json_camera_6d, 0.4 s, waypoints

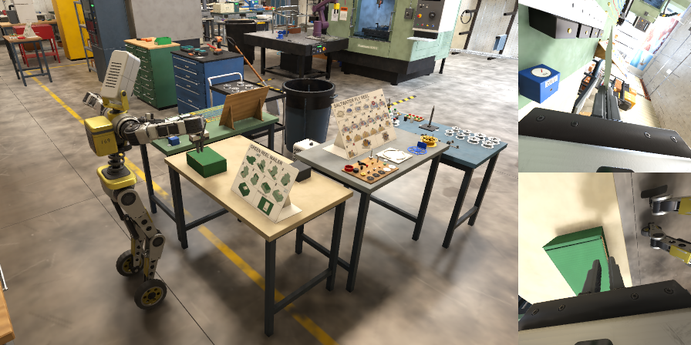R -358 -134 2180, -5 80 59, -81 32 -50, 14. L -687 -369 2576, 84 -10 53, 4 -97 -24, 0. Base. Camera 1120, 0 -88 -48
{"right": {"position": [-0.358, -0.134, 2.180], "rotation": [0.590, 0.503, -0.632, -0.805, 0.317, -0.501], "gripper": 0.014}, "left": {"position": [-0.687, -0.369, 2.576], "rotation": [-0.541, -0.220, 0.812, 0.037, -0.971, -0.238], "gripper": 0.000}, "base": [0.000, 0.000, 0.000]}

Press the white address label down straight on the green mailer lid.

{"right": {"position": [-0.246, -0.137, 2.237], "rotation": [0.584, 0.505, -0.635, -0.810, 0.315, -0.495], "gripper": 0.014}, "left": {"position": [-0.594, -0.298, 2.488], "rotation": [-0.309, -0.276, 0.910, 0.104, -0.961, -0.256], "gripper": 0.000}, "base": [0.000, 0.000, 0.000]}
